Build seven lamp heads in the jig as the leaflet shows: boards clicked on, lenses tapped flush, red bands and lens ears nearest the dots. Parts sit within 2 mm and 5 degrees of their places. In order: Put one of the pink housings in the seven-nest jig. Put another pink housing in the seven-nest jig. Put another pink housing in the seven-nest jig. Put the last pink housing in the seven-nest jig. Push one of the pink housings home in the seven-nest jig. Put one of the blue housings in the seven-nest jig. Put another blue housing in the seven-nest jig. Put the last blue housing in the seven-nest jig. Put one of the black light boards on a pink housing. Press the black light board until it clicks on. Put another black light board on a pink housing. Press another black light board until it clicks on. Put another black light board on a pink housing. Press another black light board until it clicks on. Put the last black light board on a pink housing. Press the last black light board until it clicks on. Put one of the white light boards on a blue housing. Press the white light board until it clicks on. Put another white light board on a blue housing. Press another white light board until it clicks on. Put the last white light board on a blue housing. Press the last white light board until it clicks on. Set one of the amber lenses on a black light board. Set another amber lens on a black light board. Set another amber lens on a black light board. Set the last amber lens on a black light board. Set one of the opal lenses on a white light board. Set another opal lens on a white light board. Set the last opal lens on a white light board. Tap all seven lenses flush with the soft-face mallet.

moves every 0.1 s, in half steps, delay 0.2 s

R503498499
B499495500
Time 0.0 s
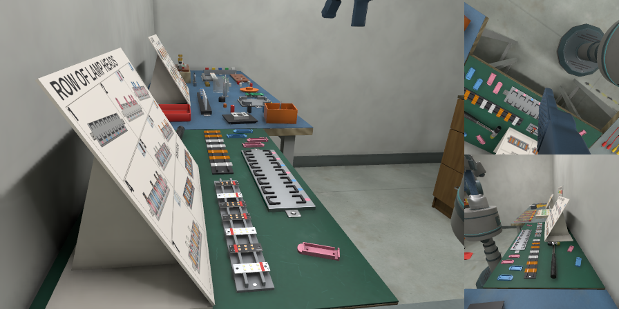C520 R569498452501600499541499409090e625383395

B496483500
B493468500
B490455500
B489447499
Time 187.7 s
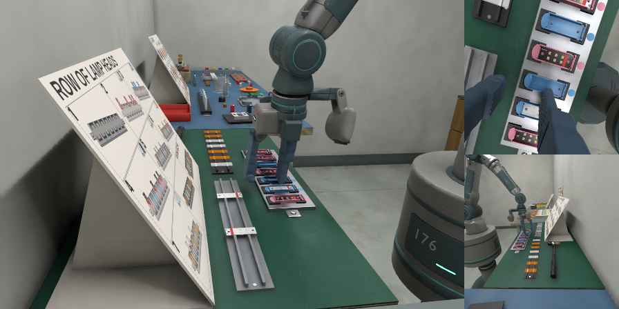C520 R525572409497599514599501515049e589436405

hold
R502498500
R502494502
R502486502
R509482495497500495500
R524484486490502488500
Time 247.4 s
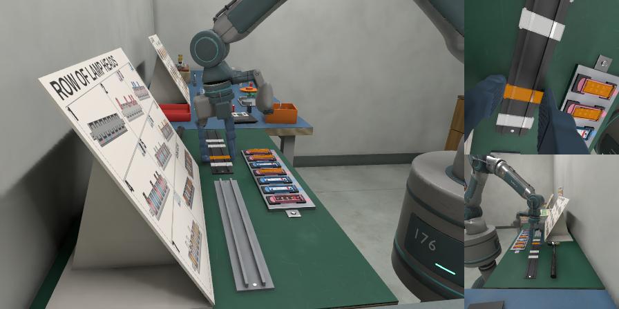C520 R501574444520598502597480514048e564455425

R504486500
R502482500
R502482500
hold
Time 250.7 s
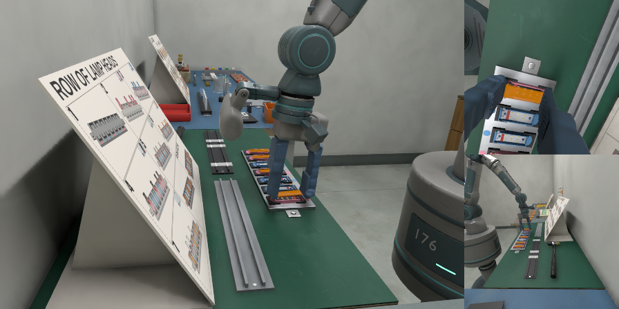C520 R522573391489599498402489486048e590435402

hold
R500498500502500500500
hold
R502498500
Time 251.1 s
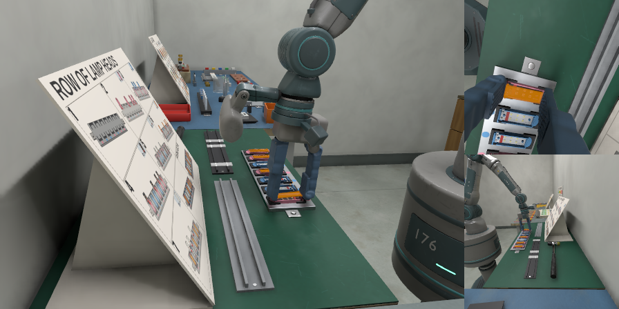C520 R522573391489599498402489486048e590435402

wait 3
R502498500500500500503
hold
R502490500
R502474500
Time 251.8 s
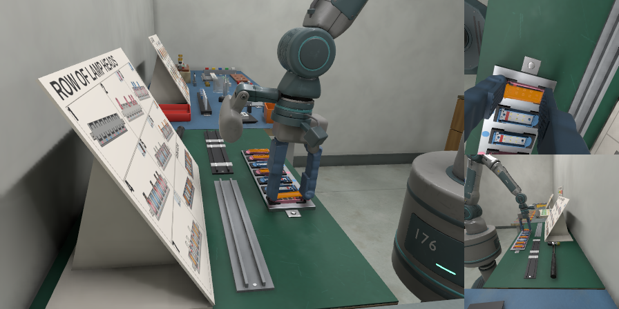C520 R522573391489599499402489485048e590435402

R502470500
R502480500
hold
hold
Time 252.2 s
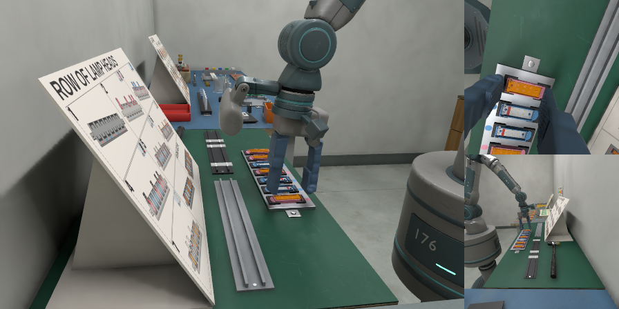C520 R523569391489599499402489485051e593434402

hold
R502490504500484500500
R503484510500464500500
R503486523500436500500
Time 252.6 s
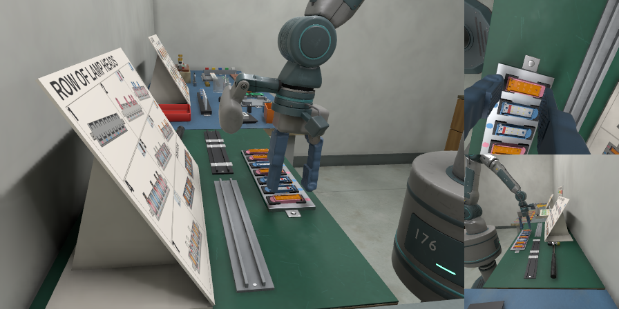C520 R522569391489599498402489485051e593434403

R505494532500412500500
R505498544500398500500
R507500557500394500500
R508498570500394500500
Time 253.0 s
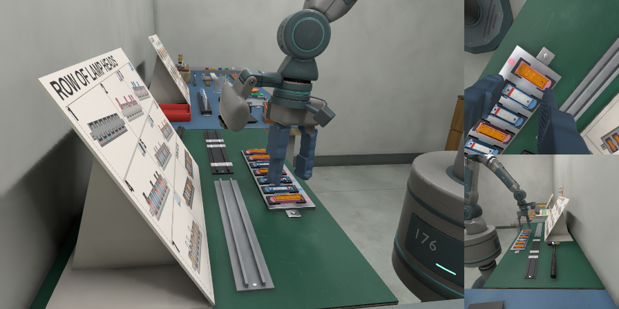C520 R523567395491599494416489447051e594433405

R508498578500394500500
R511498585502394499500
R510498589502392499500
R509498590502392500500
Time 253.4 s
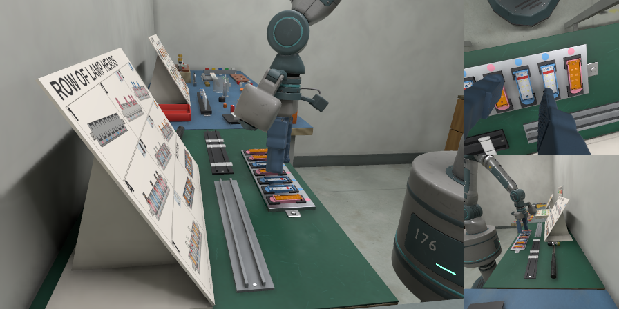C520 R524567409498599488476488404051e592434412

R510498587502392500500
R509498582502394499500
R509498574503394499500
R507498562503394500500
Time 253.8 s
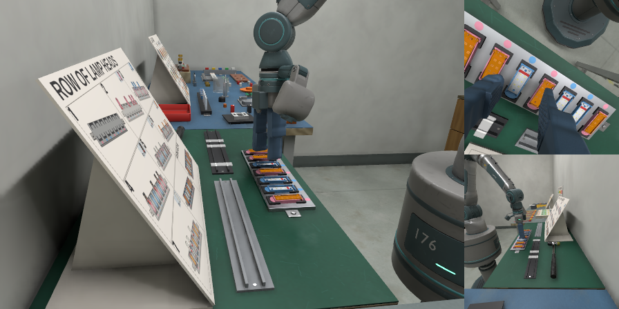C520 R525567427506599489550488414051e588436420

R506498550503394500500
R506498538503402501500
R505498528503418501500
R504504515502448500500
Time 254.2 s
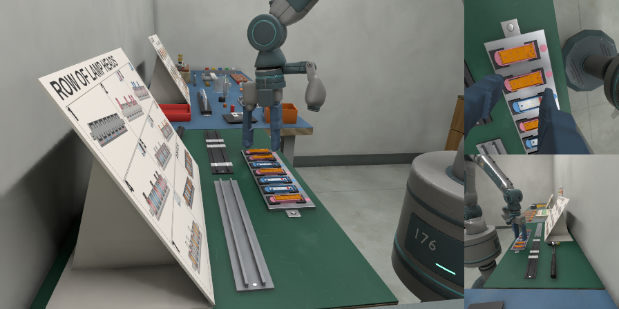C520 R526567441512599496595488472051e586438424

R502510506502474500500
R502510500
hold
hold
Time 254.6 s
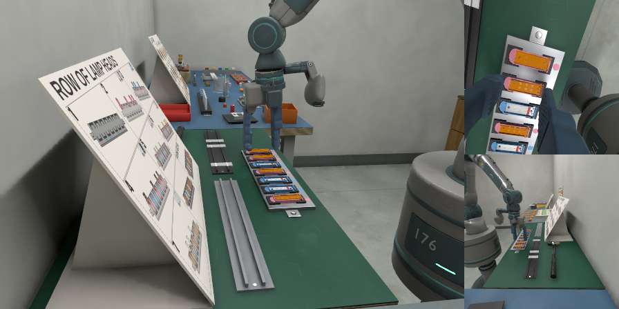C520 R527569445512599501598488514051e585439424

R502496500500500500500
hold
hold
R491498487493500505500
